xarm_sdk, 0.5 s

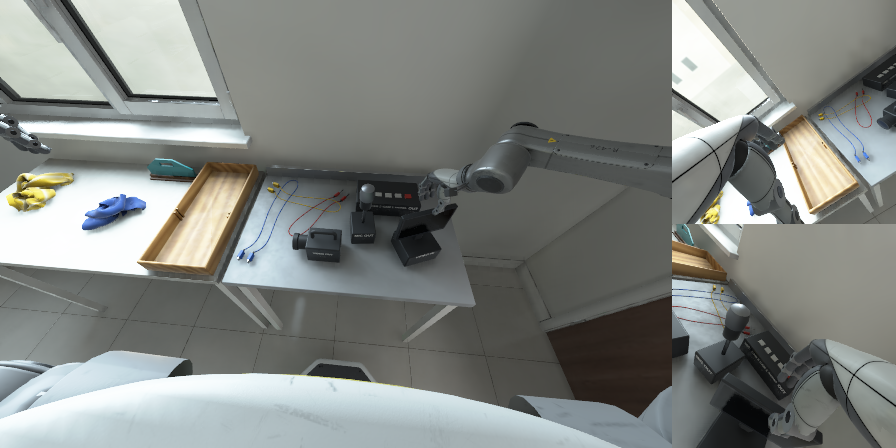R 606 -230 248, -1 0 -100, 94 35 -1, 45, tips 14 20 134, 25 81 136, 6 82 135, -11 82 131. L 366 567 510, 0 0 -100, -100 0 0, 104, tips 9 10 133, 25 -112 135, 7 -113 135, -11 -113 131. Base. Head 5 52. Camera 128 8 741, 60 5 -79, 9 -100 0
right.set_servo_cartesian([605.8, -229.6, 247.6, -179.7, -0.2, 110.2])
right.set_gripper_position(372)
right.move_thumb(13.5, 19.8, 133.9)
right.move_index(24.7, 81.2, 135.6)
right.move_middle(6.4, 81.5, 135.3)
right.move_ring(-11.2, 82.2, 131.4)
left.set_servo_cartesian([366.1, 566.9, 510.3, 179.9, -0.1, -90.0])
left.set_gripper_position(850)
left.move_thumb(8.8, 9.9, 133.1)
left.move_index(24.9, -112.4, 134.8)
left.move_middle(6.5, -112.6, 135.3)
left.move_ring(-11.3, -113.2, 131.3)
base.move(0.0, 0.0, 0.0)
head.move(5.2, 52.5)

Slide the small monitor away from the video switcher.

right.set_servo_cartesian([603.8, -234.6, 241.7, -180.1, 0.0, 110.4])
right.move_thumb(13.3, 19.5, 133.9)
right.move_index(24.7, 81.4, 135.7)
right.move_ring(-11.2, 82.6, 131.4)
left.set_servo_cartesian([366.0, 566.8, 510.4, 179.9, -0.1, -90.0])
